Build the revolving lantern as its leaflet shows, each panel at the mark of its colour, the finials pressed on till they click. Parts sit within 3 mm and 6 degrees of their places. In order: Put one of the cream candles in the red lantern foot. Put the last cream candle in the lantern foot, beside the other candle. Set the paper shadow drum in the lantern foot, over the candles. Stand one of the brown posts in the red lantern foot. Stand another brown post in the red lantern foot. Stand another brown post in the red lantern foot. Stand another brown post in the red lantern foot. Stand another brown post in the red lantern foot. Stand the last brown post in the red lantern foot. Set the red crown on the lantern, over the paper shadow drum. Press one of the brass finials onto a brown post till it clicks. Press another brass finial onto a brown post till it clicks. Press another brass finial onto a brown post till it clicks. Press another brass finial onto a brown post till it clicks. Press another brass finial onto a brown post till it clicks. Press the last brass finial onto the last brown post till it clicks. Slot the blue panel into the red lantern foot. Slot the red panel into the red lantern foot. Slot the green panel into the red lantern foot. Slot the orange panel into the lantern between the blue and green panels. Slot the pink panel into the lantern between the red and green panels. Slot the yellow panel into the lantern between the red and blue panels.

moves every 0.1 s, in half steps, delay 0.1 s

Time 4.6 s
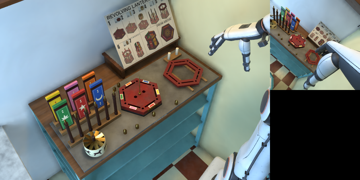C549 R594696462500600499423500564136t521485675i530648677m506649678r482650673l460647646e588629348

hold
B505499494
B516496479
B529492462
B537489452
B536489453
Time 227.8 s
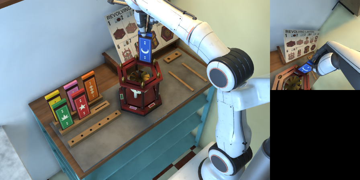C549 R505685496502600501533499594006t521551676i533579678m508579678r486558582l471555576e563633384

R502578499
R501580498
R501578498502498501500
R502574499
R504558499
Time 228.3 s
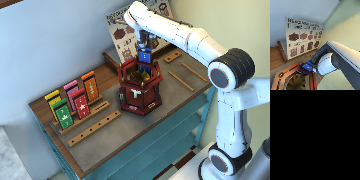C549 R505707497502600501532498595006t521551676i533579678m508579678r486559582l471555576e564633383

R502544499
R501528498
R501522498
R502516499500500500500
R504516499
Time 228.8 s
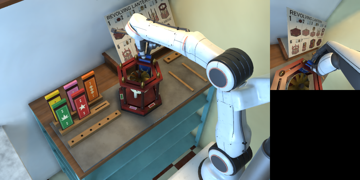C549 R505717497502600502532498595006t521551676i533579678m508579678r486559582l471555576e563633384

hold
hold
hold
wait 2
R500498500
hold
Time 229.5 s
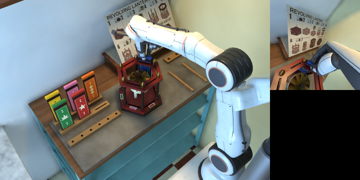C549 R506719497502600501532498595006t521551676i533579678m508579678r486559582l471555576e563633385

hold
hold
R501506498
R501514498
R502518499
R502516499
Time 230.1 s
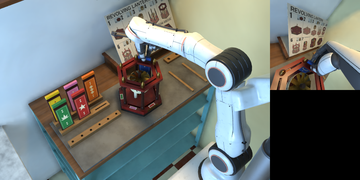C549 R505721497502600501532498595006t521551676i533579678m508579678r486558582l471555576e562634385

R504510499
hold
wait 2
Rt502516495i498491497m500492497l500499501
R501496498t501505498i499497499m500497499l500500501
Rt500499500i500501500m500501500l500501500
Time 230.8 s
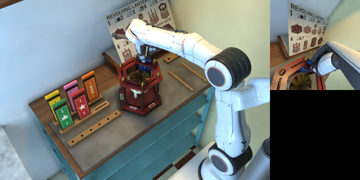C549 R506723497502600501532498595007t521551676i533579678m508579678r486558582l471554577e562634385

Rt500499500i500501500l501501500
Rt500499500i500502500m500502500
R502498499t500498500i500502500m500502500
Rt500495500i500507500m500507500r500499502l500500501
Rt500493500i500509500m500508500r500497504l500500502
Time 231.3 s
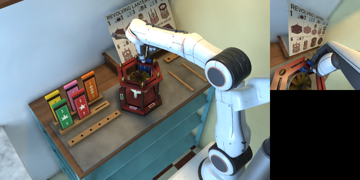C549 R505723497502600501532498595012t521548676i533582678m508582678r486559582l470555577e562634385

Rt500496500m500507500r500497505l500500502
Rr499500507l501500502
R502494499t501499500m500502500l501500502
R502476499r500501505l501500502
R501454498r500500503l500500503
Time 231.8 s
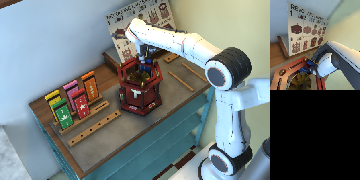C549 R505722497502600501532498595026t521543676i533591678m508590678r486557590l470555580e562634385

R499440496r500500503
R494440493500498500500i501500500l500500502
R478458482498490501500l501501502
R457482469498482501500
R436498454500474500500
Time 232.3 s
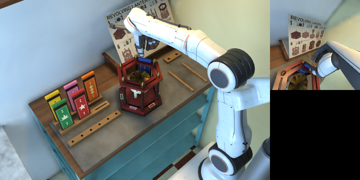C549 R503710495502600501530499596028t522542676i534591678m508591678r486557594l470555583e564633383

R420508443498468501500l500500501
R415510438498466501500
R413512439498466501500
R413512439497466503500
R413512439497464503500
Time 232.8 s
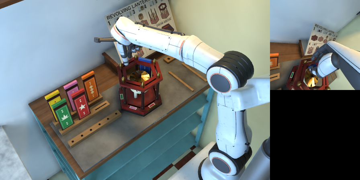C549 R482711481503600501501499600028t522542676i534591678m508591678r486557594l470555585e562633380

R413510439497464503500
R413512439497466503500
R413512439496466501500
R413512439496464501500
R413510440497464503500
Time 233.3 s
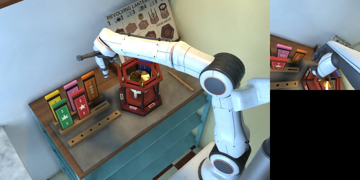C549 R457715464503600499469502595028t522542676i534591678m508591678r486557594l470555585e556634379

R415510440497466503500
R418510441497468503500
R426510449497470503500
R444506460499476502500
R463504474499484502500
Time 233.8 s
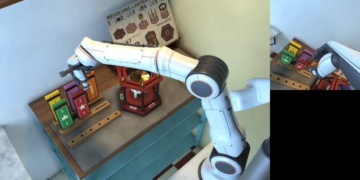C549 R434718448505600498441505581028t522542676i534591678m508591678r486557594l470555585e547637381

R484500488
hold
hold
hold
R502498499
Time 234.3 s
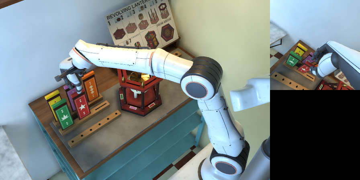C549 R429719445504600497435505576028t522542676i534591678m508591678r486557594l470555585e544638381

hold
R504506501
R504520501498500501500
R505530503
R503530503498502499500
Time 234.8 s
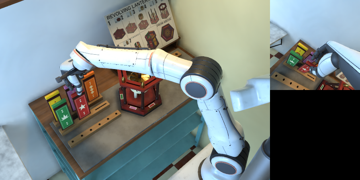C549 R429722445504600496436505576028t522542676i534591678m508591678r486557594l470555585e544639381

R504522501
R502508499500500500500
hold
hold
hold
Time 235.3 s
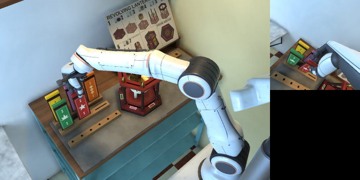C549 R429726445505600496436506577028t522542676i534591678m508591678r486557594l470555585e543639382

Rt500504501i500493500m501495500
hold
Rt500505500i500493500m500495500
Rt500506500i500493500m500494500
Rt500506500i500493500
Rt499505500i499493500m500494500
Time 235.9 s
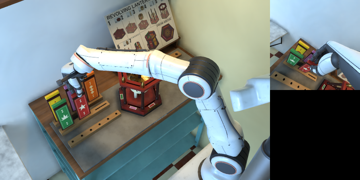C549 R429726445505600496436506577012t522549677i534581679m509583678r486557594l470555585e543639382

Rt499501499i499498499m500494500
Rm500494500
Rt500508498i499494498m500498499r500500499
Rt502518496i499490498m499496497r500501496l500501497
Rt503526492i498487496m499493495r500500496l501500496
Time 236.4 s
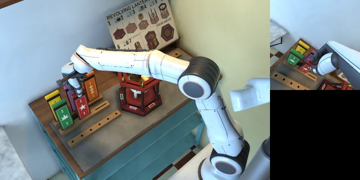C549 R429726445505600496436506577008t521549677i534578679m509578679r486557594l470555585e543639382

Rt503527491i497486495m499490495r500500496l501501496
Rt502526491m499490495r500500496l501501496
Rr500500496
Rr500501496l501501497
Rr500501496l500501497
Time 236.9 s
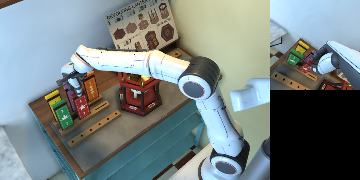C549 R429726445505600496436506577006t521550677i535577679m509578678r486557587l470557578e543639382

hold
Rr499501496l500501497
hold
R506500500r499501497l500501497
hold
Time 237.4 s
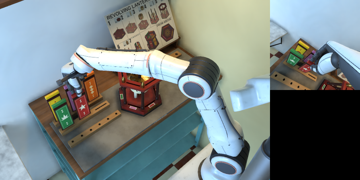C549 R429726445505600496436506577006t521550677i535577679m509578678r486558581l469559574e543639382

Ri496486494r500502498
hold
hold
Ri498489496r500501499l501499502
hold
Rl501498502
Ri497489496
Rl501498502
Ri497491497l502499502
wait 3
R502476501
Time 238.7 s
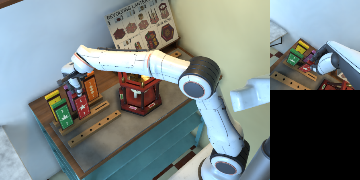C549 R429726445505600496436506577006t521551677i534578679m508579678r486561579l470556575e543639382

R502452501
R501428502
R504420501
R519420501
R540426501
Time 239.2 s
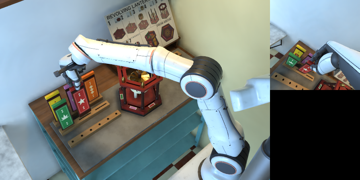C549 R429714446504600496436506577006t521551677i534579679m508579678r486561579l470556575e544638381

R564434497
R584438496500500500500
R593436495502500501500
R595436497
R595438497
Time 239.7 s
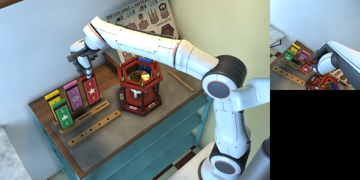C549 R446696445503600497436504577006t521551677i534579679m508579678r486561579l470556575e560632375

R595438497
R594438495499500498500
R596436494
R595436497501500498500
R593438497501498498500
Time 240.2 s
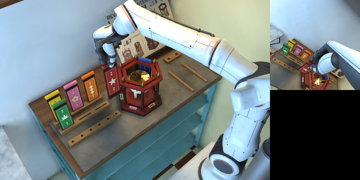C549 R471679444502600498436503577006t521551677i534579679m508579678r486561579l470556575e579629364

R594440499
R593444503499500498500
R590458521500500500500
R585476541502500499500
R575500561
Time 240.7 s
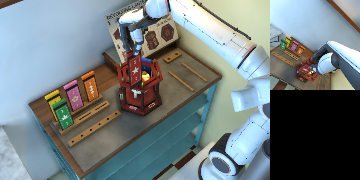C549 R496664445501600499435501576006t521551677i534579679m508579678r486561579l470556575e590631353

R565514570501500498500
R548516561
R534512542
R517506522
R506502507
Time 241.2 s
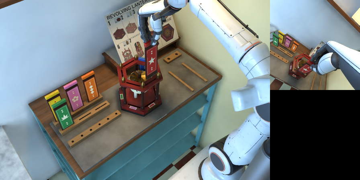C549 R511666460501600499435501576006t521551677i534579679m508579678r486561579l470556575e586630353

hold
hold
hold
hold
R500500500
hold
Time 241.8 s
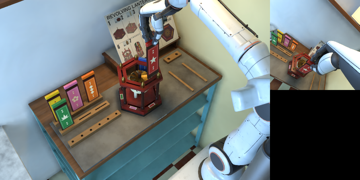C549 R512666461502600500435501576006t521551677i534579679m508579678r486561579l470556575e586630353

R500500500
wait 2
R500510500502500506500
R501524502502502508500
R501536502502502506500
R500540500
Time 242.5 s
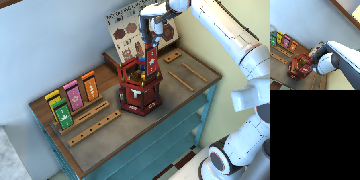C549 R511670461498600501436498577006t521551677i534579679m508579678r486561579l470556575e587631351

R502534499
R502524499
R502520499
R500514500
R500508500
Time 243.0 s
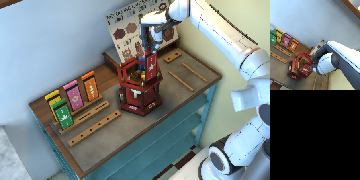C549 R511678461498600501436498576006t521551677i534579679m508579678r486561579l470556575e588631349

hold
hold
hold
R502520499
R502544499
R502566499
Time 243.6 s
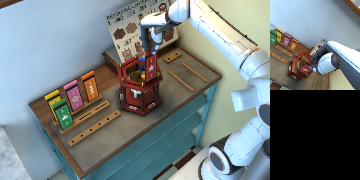C549 R511680461498600501436497576006t521551677i534579679m508579678r486561579l470556575e588631349

R502574499
R502580499
R502580499
R502578499
R502574499
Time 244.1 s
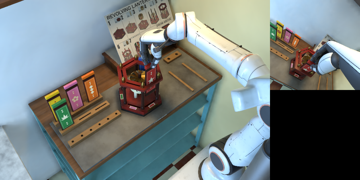C549 R511701461498600501435498576006t521551677i534579679m508579678r486561579l470556575e588631348

R502560499
R502546499
R502530499
R502522499
R500518500
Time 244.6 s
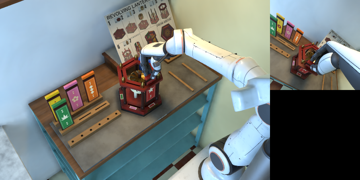C549 R511716461498600501435498576006t521551677i534579679m508579678r486561579l470556575e587631350

R500518500
hold
R502500499
hold
hold
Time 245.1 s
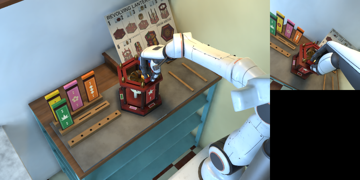C549 R511719461498600501435498576006t521551677i534579679m508579678r486561579l470556575e587631351

R500508500
R500516500
R502520499
R502518499
hold
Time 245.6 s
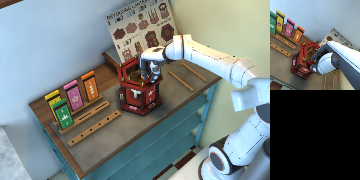C549 R511722461498600501436498576006t521551677i534579679m508579678r486561579l470556575e586631351

R500502500
hold
hold
R502498499t501513496i499495498m500495497l500499501
Rt499500500i500499500m500499500l500500501
Rt500499500i500501500m500501500l500501500
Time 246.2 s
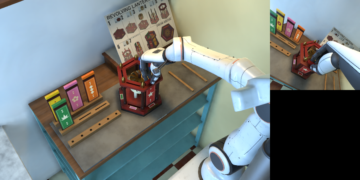C549 R511723461498600501435498576007t521551677i535579679m509580678r486561579l470556576e586631352

R500498500t500498500i500502500m500501500l501501500
Rt500499500i500502500m500502500
Rt500498500i500503500m500503500
Rt500493499i499510499m500508499r500498505l500500502
Ri499510499m500508499l501499505
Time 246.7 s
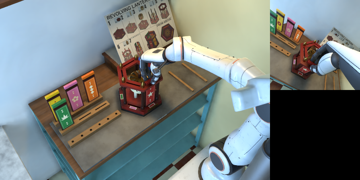C549 R511723461498600501435498576014t521548677i535583679m509583678r486561579l469557576e586631352

Rt500496500i499507499m500506500r500498510l501499505
Rt500499500i500501499r500498507l501499505
R502496499i500500499m500501500r499500505
R502476499m500501500r500500503l500500503
R500454500t500499500i500501500r500500503
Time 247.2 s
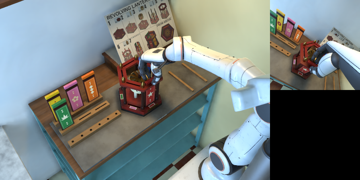C549 R511722461498600501435498576027t521543677i534591677m509590678r486558590l470555583e586631352

R498442501
R491442497r500499502
R472460490498498499500
R447482483
R422500477
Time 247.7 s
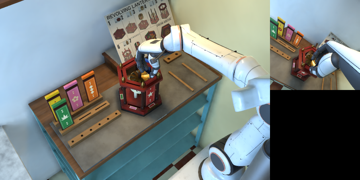C549 R507710459498600501435498576028t521542677i534591678m509591678r486557593l469555584e588631350

R406506472499500498500
R398510468
R396510467498500501500
R398510468498500501500
R398512468
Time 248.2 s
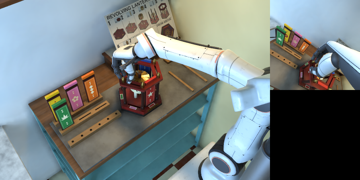C549 R481712452501600500435501576028t521542677i534591678m509591678r486557594l469555584e583630361

R398512466498500501500
R398510468
R398510468
R400510467498500501500
R398510468
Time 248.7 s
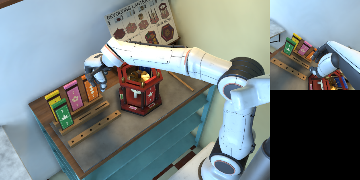C549 R453715443502600499436502577028t521542677i534591678m509591678r486557594l469555584e567631371

R399510470
R400510467
R400510467498500501500
R405510470
R413508474
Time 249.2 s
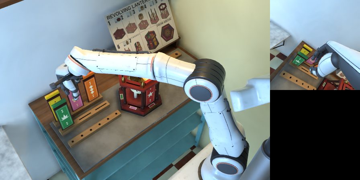C549 R424718434504600497436505577028t521542677i534591678m509591678r486557594l469555584e546637377

R433504478
R456502486501500502500
R479500494
hold
hold
